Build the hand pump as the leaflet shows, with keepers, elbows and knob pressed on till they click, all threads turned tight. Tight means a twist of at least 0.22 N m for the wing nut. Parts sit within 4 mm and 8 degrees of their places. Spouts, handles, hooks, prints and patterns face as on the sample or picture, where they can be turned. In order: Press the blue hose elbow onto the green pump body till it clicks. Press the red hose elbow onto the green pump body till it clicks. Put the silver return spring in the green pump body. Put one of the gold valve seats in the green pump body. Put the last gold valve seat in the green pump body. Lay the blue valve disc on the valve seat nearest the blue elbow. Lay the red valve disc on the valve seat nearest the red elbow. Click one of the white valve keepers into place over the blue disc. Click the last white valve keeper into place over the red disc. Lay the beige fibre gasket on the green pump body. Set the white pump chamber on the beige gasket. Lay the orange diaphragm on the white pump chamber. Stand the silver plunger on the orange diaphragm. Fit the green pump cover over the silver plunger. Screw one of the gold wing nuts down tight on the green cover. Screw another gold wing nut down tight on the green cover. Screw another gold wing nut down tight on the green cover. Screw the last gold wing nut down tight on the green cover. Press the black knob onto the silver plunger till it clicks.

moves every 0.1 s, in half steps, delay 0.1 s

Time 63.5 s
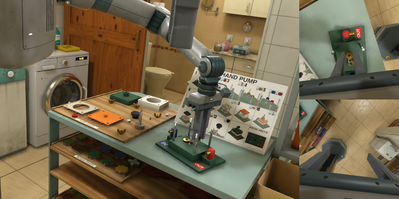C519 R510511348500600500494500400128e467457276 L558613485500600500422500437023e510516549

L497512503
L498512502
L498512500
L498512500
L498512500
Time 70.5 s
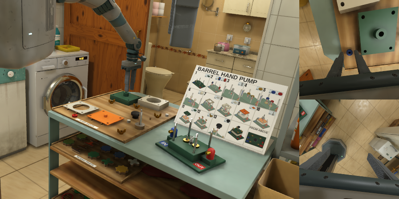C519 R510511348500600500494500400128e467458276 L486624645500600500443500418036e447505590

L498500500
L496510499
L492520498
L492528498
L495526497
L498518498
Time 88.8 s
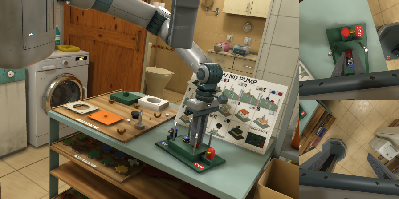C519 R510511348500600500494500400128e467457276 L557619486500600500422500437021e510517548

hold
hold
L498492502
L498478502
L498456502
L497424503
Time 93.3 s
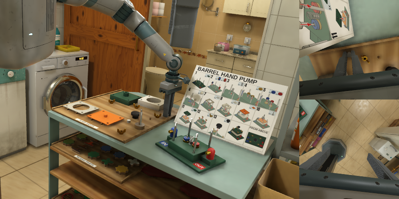C519 R510511348500600500494500400128e467457276 L537630575500600500439500421015e469511582

L498494498
L500482498
L498468498
L497456497
L494454492
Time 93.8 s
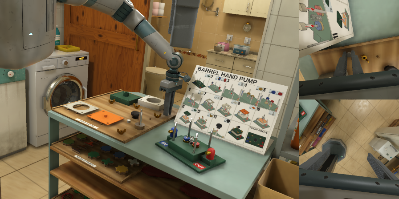C519 R510511348500600500494500400128e467457276 L537627575500600500439500421015e469510582

L497458477500502500500
L500464457500504500500e504484501
L505464423498508500500
L511456398500510500500
L518446375500510500500
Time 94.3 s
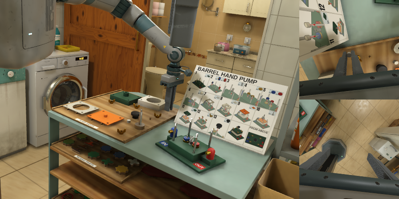C519 R510511348500600500494500400128e467457276 L538619567500600500437500422015e467506584

L521440363500510500500
L524438356498512500500
L522438355498512502500e564492469
L524440356500512502500e574492461
L524438356500512500500e580490456
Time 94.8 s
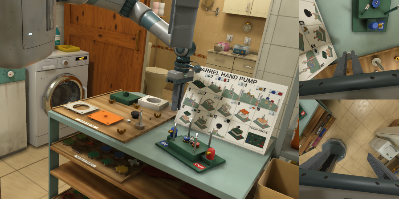C519 R510511348500600500494500400128e467457276 L542607538500600500431500428015e475505580

L524442356500512500500e583490451
L522446357500512500500
L521466363500512500500
L518492375500510500500
L516528401498508500500
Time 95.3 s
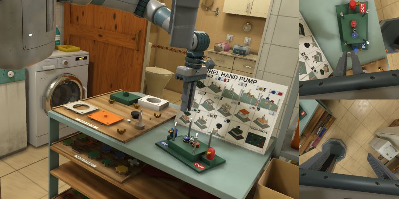C519 R510511348500600500494500400128e467457276 L548596508500600501425501434015e492503570

L512556429
L505572458498504500500
L501574478
L498564491
L498550498
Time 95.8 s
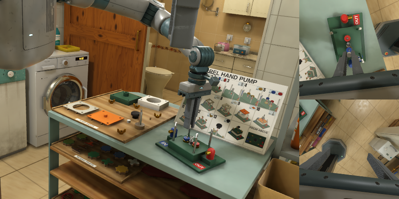C519 R510511348500600500494500400128e467457276 L550609495500600500422500437015e502510559

L498530500
hold
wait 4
L498498502
L499498504
hold
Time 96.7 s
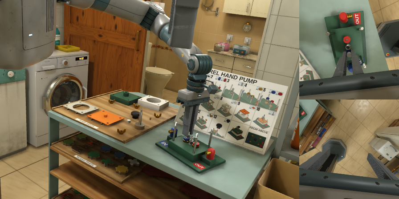C519 R510511348500600500494500400128e467457276 L550614495500600500422500437015e502514558

hold
hold
L498506500
L498512498e508502490
L498520498
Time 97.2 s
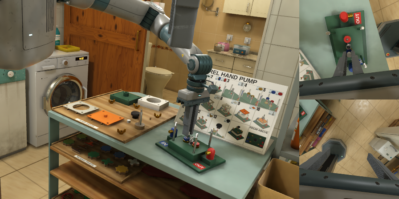C519 R510511348500600500494500400128e467457276 L550615495500600500422500437015e502514558

L498522500
L498524502
L498524502
L498532502
L498538502
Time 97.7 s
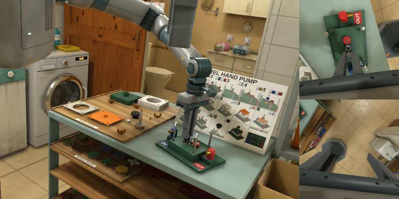C519 R509511348500600500494500400128e467457276 L550617495500600500422500437015e503515557

L498540502
L498538502
L497526503
L497514503
L497506503
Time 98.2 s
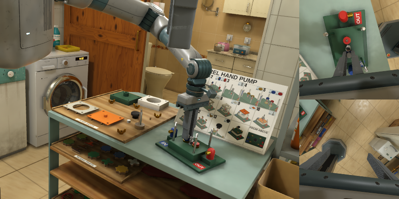C519 R510511347500600500494500400128e467457276 L550618495500600500422500437014e503516556

L497498503
L498496502
hold
hold
hold
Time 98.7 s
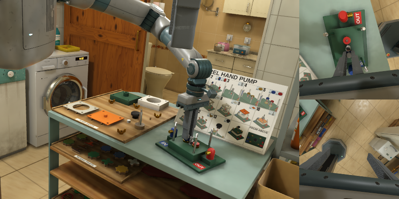C519 R510511348500600500494500400128e467457276 L550618495500600500422500437014e503515557

hold
L498496502500500500511
hold
hold
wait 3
L498496500
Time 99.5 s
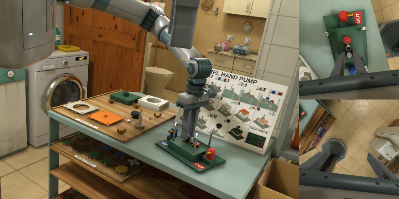C519 R510511348500600500494500400128e467457276 L550618495500600500422500437025e503515557

L498484500
L498466500
L496436501
L493408505500500500504
L480388516e480442532
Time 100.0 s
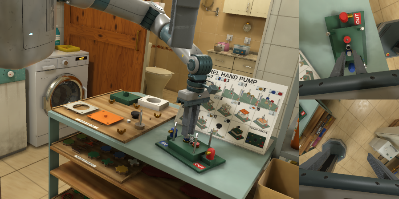C519 R510511348500600500494500400128e467457276 L550613495500600500422500437025e502513558

L460386532500498500500e466438543
L434412557
L411444574
L393482591502496502500
L386508595
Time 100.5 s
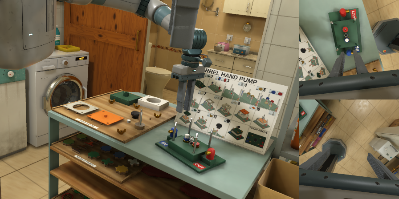C519 R510511348500600500494500400128e467457276 L541593503501600500423500436029e492502570

L383524599500496502500
L386530597500496500500
L384530597
L384532595500496500500
L389536594
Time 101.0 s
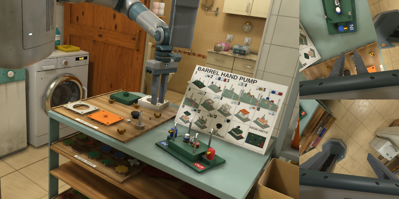C519 R510511348500600500494500400128e467457276 L517597524501600500425500434029e465501585

L396546587500496502500
L411562574
L430578558
L452588540
L468590525
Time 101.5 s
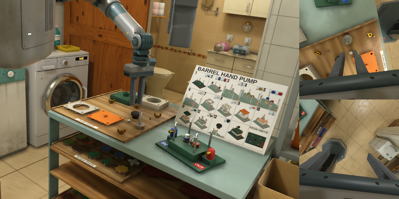C519 R510511348500600500494500400128e467457276 L497608542500600499426500433029e442498591

L483574513
L489554504
L496530501
hold
hold
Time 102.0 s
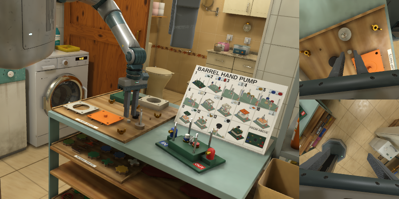C519 R510511348500600500494500400128e467457276 L493623545500600500426499433029e445502591

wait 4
L498498498
hold
hold
L497510497
L495524497
L495534497e526514494
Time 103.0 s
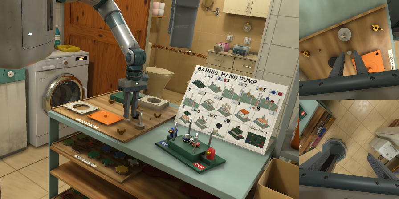C519 R510511348500600500494500400128e467457276 L493624545500600500426500433029e445502590

L497532497e526512494
L498520498500498498500e522506495
L498510500500498498470e513502497
Le507502497
L498498498500500500500
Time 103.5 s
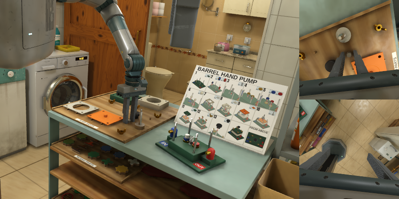C519 R510511348500600500494500400128e467457276 L492630545500600500427500432020e449504589

hold
L498494500
L498482500
L498460500
L501426496
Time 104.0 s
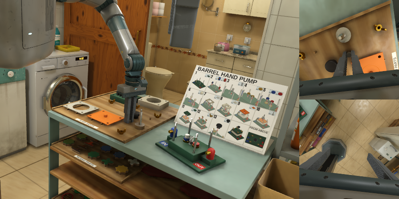C519 R510511348500600500494500400128e467457276 L492629545500600500427500432014e449504590

L506394491
L524372475
L547370455500502500500
L575392431
L598422409502504502500
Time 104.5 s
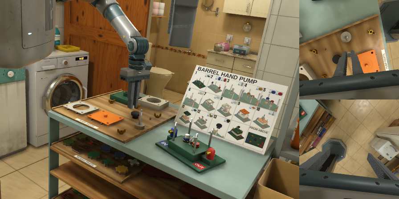C519 R510511348500600500494500400128e467457276 L496608541501600500427500432014e442498591

L616452395
L623472390500504500500e664520447
L622484388e662516434
L619486390500504498500e654510428
L619486390500504498500e648514417
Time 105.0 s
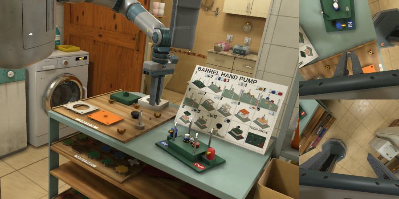C519 R511511348500600500494500400128e467457276 L519598521499600500425500434014e469502583

L620488388e639510410
L619492390498504498500
L614502395
L598526409
L580550426500502498500
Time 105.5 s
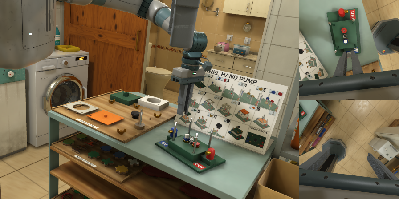C519 R510511348500600500494500400128e467457276 L545596497499600500423500436014e498504564

L554570451500502498500
L533578471
L515572487
L505558495
L500534500
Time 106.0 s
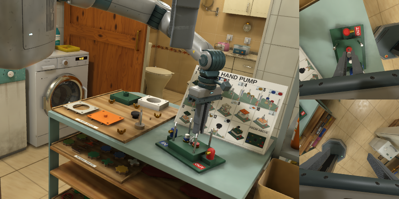C519 R510511348500600500494500400128e467457276 L557609486499600500423500437014e510512550

L500516502
hold
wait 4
L496498501
hold
L497498503
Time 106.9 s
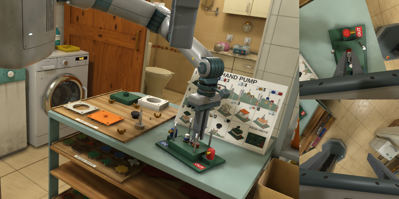C519 R510511348500600500494500400128e467457276 L558614486500600500423500437014e510515549

hold
L498498502
hold
hold
L498506500
L498512498
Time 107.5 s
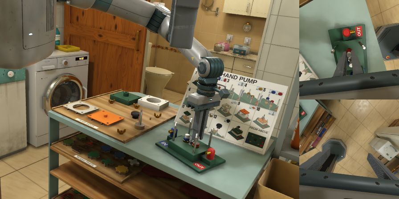C519 R510511348500600500494500400128e467457276 L557614486500600500423500437014e510515549

L498520498
L498522500
L498528502e504510491
L498526502
L498532502
